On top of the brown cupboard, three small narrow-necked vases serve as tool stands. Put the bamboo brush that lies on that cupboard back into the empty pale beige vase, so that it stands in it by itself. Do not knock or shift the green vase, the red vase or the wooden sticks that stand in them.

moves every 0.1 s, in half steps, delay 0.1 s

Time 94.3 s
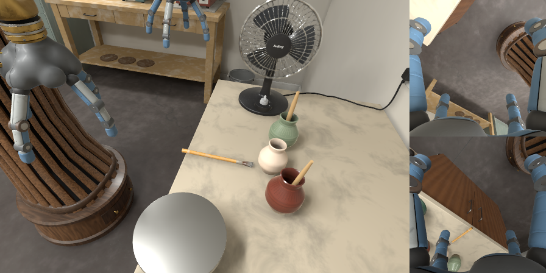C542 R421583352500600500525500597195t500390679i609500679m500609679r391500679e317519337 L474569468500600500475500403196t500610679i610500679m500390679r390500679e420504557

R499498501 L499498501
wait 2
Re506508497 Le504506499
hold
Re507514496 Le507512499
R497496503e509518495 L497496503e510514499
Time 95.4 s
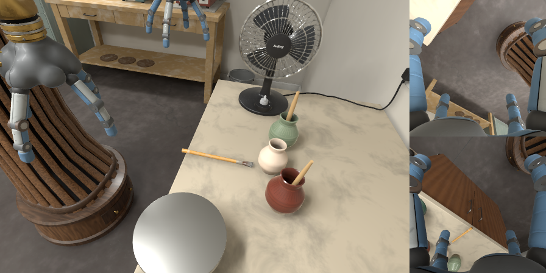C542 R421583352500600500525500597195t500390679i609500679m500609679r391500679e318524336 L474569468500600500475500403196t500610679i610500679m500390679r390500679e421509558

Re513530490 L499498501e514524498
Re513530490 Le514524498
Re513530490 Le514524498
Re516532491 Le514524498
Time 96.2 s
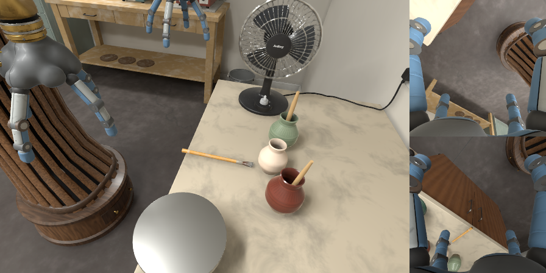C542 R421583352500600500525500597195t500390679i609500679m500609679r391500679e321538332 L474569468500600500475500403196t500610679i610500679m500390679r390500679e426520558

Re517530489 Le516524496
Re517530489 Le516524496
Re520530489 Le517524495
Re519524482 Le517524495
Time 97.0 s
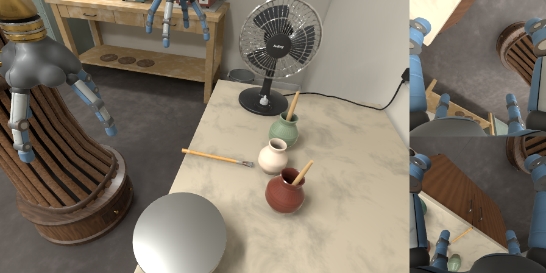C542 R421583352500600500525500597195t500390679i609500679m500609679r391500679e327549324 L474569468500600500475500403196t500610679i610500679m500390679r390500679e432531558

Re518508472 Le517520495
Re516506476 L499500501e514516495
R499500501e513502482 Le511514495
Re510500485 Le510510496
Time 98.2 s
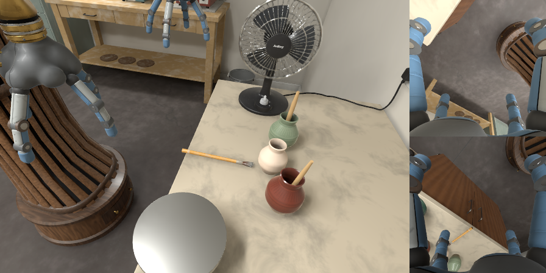C542 R421583352500600500525500597195t500390679i609500679m500609679r391500679e331551315 L474569468500600500475500403196t500610679i610500679m500390679r390500679e436538556

R529502508500506500500t500510500i490500500m500490500r510500500e533460474
R553502513499510499500t500511500i488500500m500489500r511500500e555436465
R573506516500514497500t500510500i489500500m500489500r511500500e572416462
R586508518501516499500t500507500i489500500m500489500r511500500e582408467
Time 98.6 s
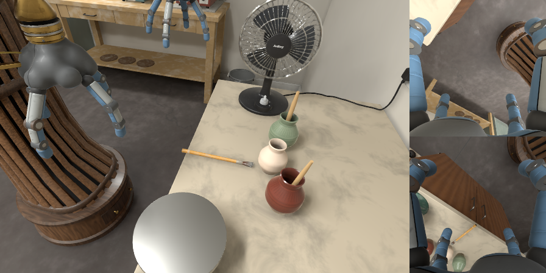C542 R430584354500600500531500595178t500401679i598500679m500599679r401500679e338543310 L474569468500600500475500403196t500610679i610500679m500390679r390500679e436538556

R589508518501518499500t500505500i489500500m500489500r511500500e590412481
R590508520500518497500t500505500i489500500m500489500r511500500e586446504
R590510520500518494500t500506500i489500500m500489500r511500500e580482526
R590512520502518496500t500508500i489500500m500489500r511500500
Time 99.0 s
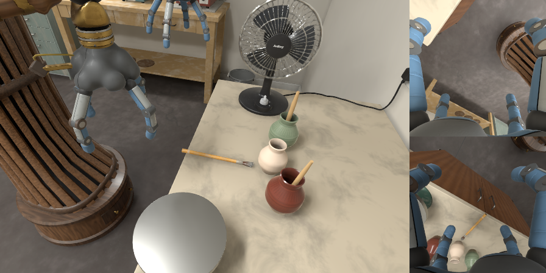C542 R450586357500600500544500590156t500409679i585500679m500585679r415500679e357526306 L474569468500600500475500403196t500610679i610500679m500390679r390500679e437538556

R590514520502518496500t500508500i489500500m500489500r511500500
R590518520499518496500t500509500i489500500m500489500r511500500
R587520520499518496500t500509500i489500500m500489500r511500500
R587520520499520496500t500509500i488500500m500488500r512500500e572496550
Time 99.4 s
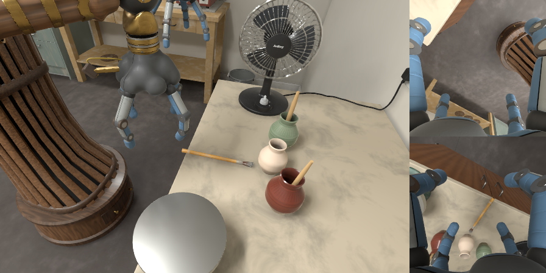C542 R471590361501600500556499583133t500419679i572500679m500572679r428500679e373525315 L474569468500600500475500403196t500610679i610500679m500390679r390500679e436538556

R587522520499520496500t500509500i488500500m500488500r512500500e572492553
R589526518500522494500t500509500i488500500m500488500r512500500e570496560
R586528518500522494500t500511500i487500500m500487500r513500500e566510570
R583532518499524496500t500512500i487500500m500487500r513500500
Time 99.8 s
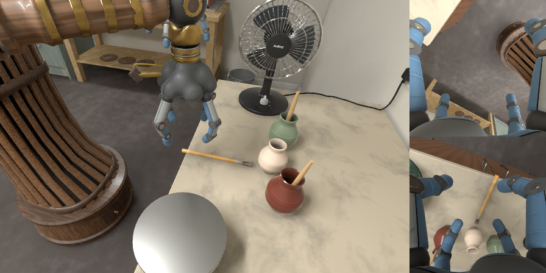C542 R491595365503600500568498573107t500431679i558500679m500558679r442500679e389524326 L474569468500600500475500403196t500610679i610500679m500390679r390500679e436538556

R580538518499526496500t500512500i494500500m500494500r506500500
R577540515499526496500t500513500i495500500m500495500r505500500
R568542513499526496500i498500499m500498499r502500499
R552540511499522496500t500507498i487500496m500486496r514500496
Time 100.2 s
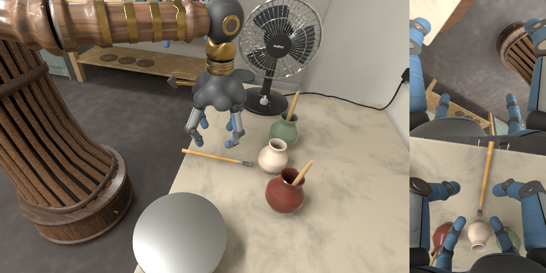C542 R509604368503600499581498558082t500447679i548500679m500549679r451500679e403524343 L474569468500600500475500403196t500610679i610500679m500390679r390500679e436538557

R535534508499514496500t500503500i499500500m500499500r501500500
R520526503499506496500t500505499i495500499m500495499r505500499
R508518500t500514496i486500495m500486495r514500495
R501510499t500501500i504500501m500504501r496500501
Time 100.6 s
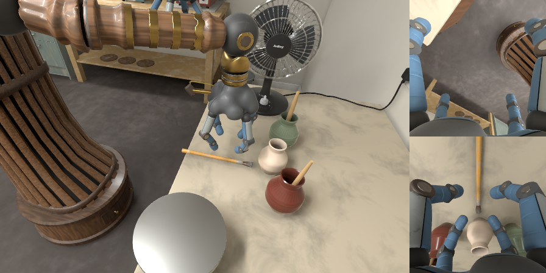C542 R517610370504600499586497551069t500453678i542500678m500542678r458500678e410523355 L474569468500600500475500403196t500610679i610500679m500390679r390500679e436538557

R497502500
hold
hold
hold
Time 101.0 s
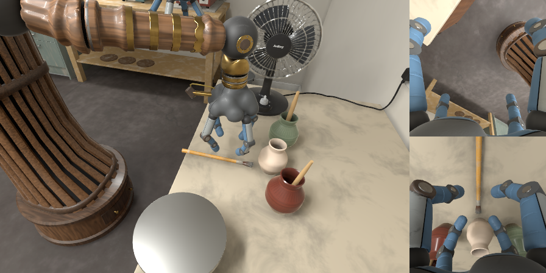C542 R517611370505600498586496551073t500453679i546500679m500546679r454500679e411524356 L474569468500600500475500403196t500610679i610500679m500390679r390500679e436538557

hold
hold
R494496500
hold
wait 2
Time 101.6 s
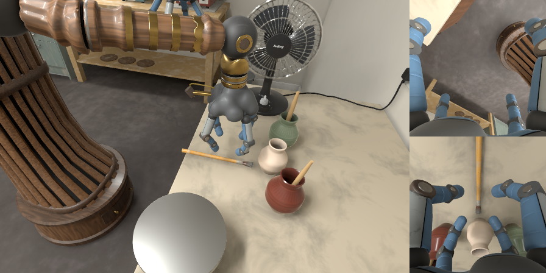C542 R517611370505600498586496551073t500453679i547500679m500547679r453500679e410524356 L474569468500600500475500403196t500610679i610500679m500390679r390500679e436538557

R496508501t500505500i494500500m500494500r506500500
R496520501t500510500i489500500m500489500r511500500
R497536503t500511500i488500500m500488500r512500500
R499548501t500505500i496500499m500496499r504500499
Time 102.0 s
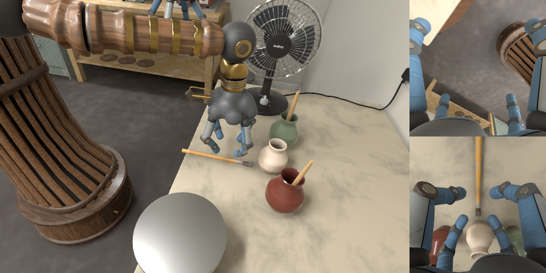C542 R517615370505600499586496551060t500460679i540500679m500540679r460500679e410525357 L474569468500600500475500403196t500610679i610500679m500390679r390500679e436538557

R496550501t500507497i488500495m500488495r512500495
R494544500t500501500i498500500m500498500r502500500
R496534498t500503501i498500501m500498501r502500501
R496526498i501500503m500501503r499500503
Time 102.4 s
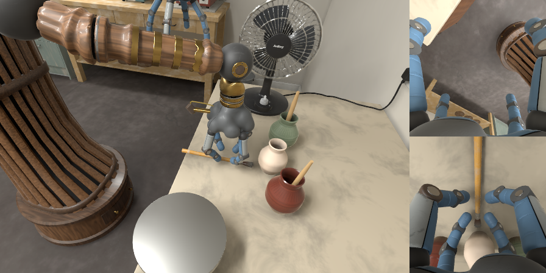C542 R517626370505600499586497551046t500466678i532500677m500532677r468500677e412528363 L474569468500600500475500403196t500610679i610500679m500390679r390500679e436538557

R496516501t500505498i492500497m500492497r508500497
R496508501t500516492i475500488m500475488r525500488
Rt500500501i501500500m500501500r499500500
Rt500495503i508500504m500508504r492500504
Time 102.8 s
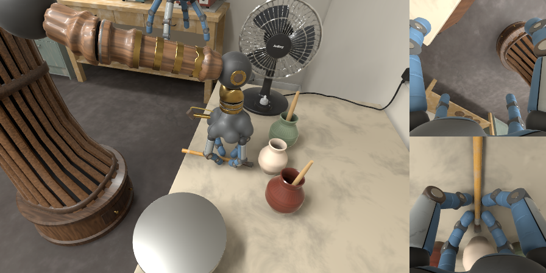C542 R518629370505600499586496551022t500477674i519500673m500519673r481500673e413529367 L474569468500600500475500403196t500610679i610500679m500390679r390500679e436538557

hold
R493498498
hold
Rt500503501i497500501m500495500r505500500
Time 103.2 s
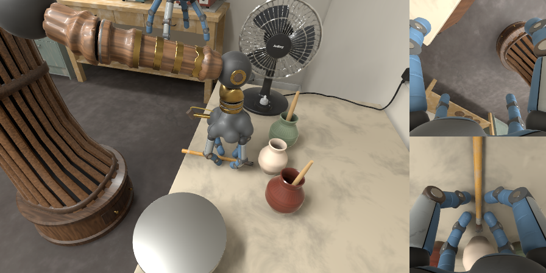C542 R518629370505600498586496551042t500470678i530500678m500531679r469500679e413529367 L474569468500600500475500403196t500610679i610500679m500390679r390500679e436538557

Rm500495500r505500500
R494500500t500504501i496500501m500495500r505500500
Rt500505500i495500500m500495500r505500500
Rt500505500i495500500m500495500r505500500
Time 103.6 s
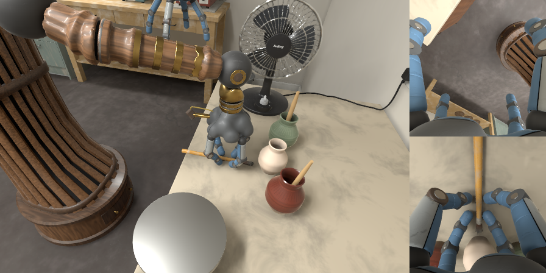C542 R517629370505600498586497551033t500473679i527500679m500527679r473500679e413529367 L474569468500600500475500403196t500610679i610500679m500390679r390500679e436538557

Rt500505500i494500500m500495500r505500500
Rt500505500i495500500m500494500r506500500
Rt500505500i495500500m500494500r506500500
Rt500505500i495500500m500494500r506500500
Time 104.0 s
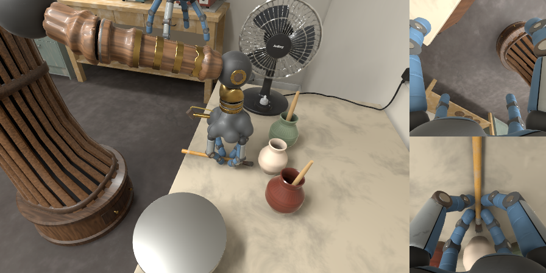C542 R517629370505600498586497551021t500480679i521500679m500521679r479500679e413529367 L474569468500600500475500403196t500610679i610500679m500390679r390500679e436538556

Rt500500499i495500500m500499500r506500500
Rt500501499i498499499m500497499r502500499
Rt500506497i492499495m499490495r508500495
hold
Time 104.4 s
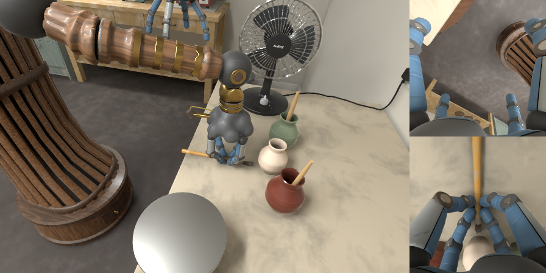C542 R517629370505600498586496551017t500481679i518500679m501519680r483499680e413529367 L474569468500600500475500403196t500610679i610500679m500390679r390500679e436538557

Rr507501496
Ri495498498r504502498
Rm498494496
hold
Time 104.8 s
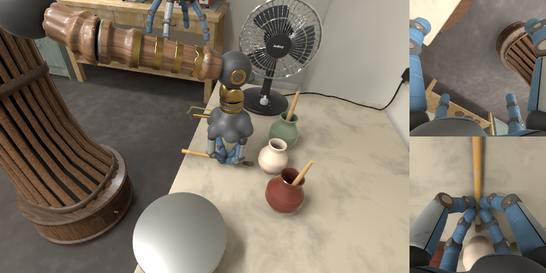C542 R518629370505600498586496551013t500483679i516501678m502516679r486499677e413529367 L474569468500600500475500403196t500610679i610500679m500390679r390500679e436538557

hold
hold
Rt500506497i496497498m497496498r503503499
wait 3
Ri495496497
hold
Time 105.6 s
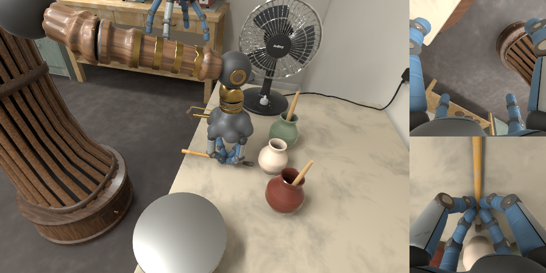C542 R517629370505600498586496551012t500483678i516501678m502515678r486499678e413529367 L474569468500600500475500403196t500610679i610500679m500390679r390500679e436538556

hold
hold
R493488501i496495498m496496498
R492474500500502497500e498494480
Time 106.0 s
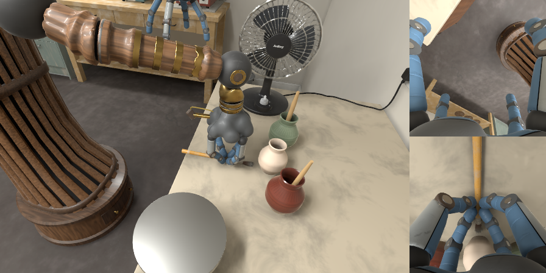C542 R517629370505600498586496551012t500483678i516501677m502515678r486499678e413529367 L474569468500600500475500403196t500610679i610500679m500390679r390500679e436538556

R492464500497500491500i495495498m496495498r504503498e482498454
R492458500496500484500t501504498i493495497m496493497r506503497
R492452500496500479500t501505497i492495496m496492496r507504496
R496440498495500474500
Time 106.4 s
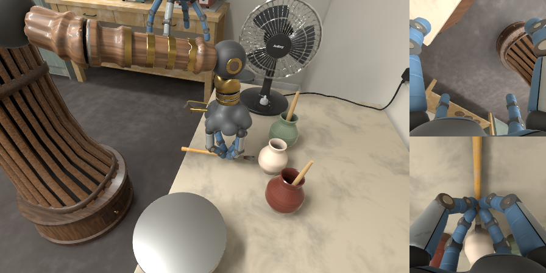C542 R517622370512599496586492551010t500485677i515500678m501515678r486499678e407530355 L474569468500600500475500403196t500610679i610500679m500390679r390500679e436538557

R500428500494500470500t501506496i490496494m496490494r509504494
R504422499491500467500t501507497i489496494m496489494r511504494e462500445
R509420497491500464500t501507496i488496493m496488493r512504493e466498452
R514420498491498464500t501508496i487496492m496487493r513504493e470500462
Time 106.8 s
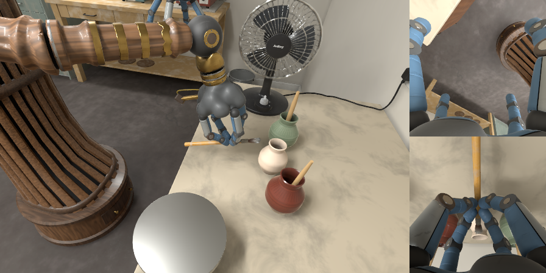C542 R518607370534594491582476552008t500486677i515500678m501515678r486499677e396532340 L474569468500600500475500403196t500610679i610500679m500390679r390500679e436539557

R517422498493498466500t501508495i485496491m495486492r514504492e474502472
R519424496493500466500t501509495i484495490m495485491r515504491e478504480
R523426495491500464500t501509494i483495489m495484490r516504490e481506485
R526430495490500463500t501510494i482495489m495483490e485508490
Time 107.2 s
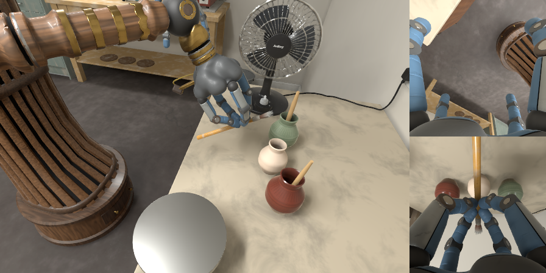C542 R523589369557581485573458554008t500487677i515501678m501514678r487499677e389532332 L474569468500600500475500403196t500610679i610500679m500390679r390500679e436538557

R528434495490500463500t501511494i481495488m495482489r518505489
R528440495491500464500
R530444494491500464500
R531450492490500463500
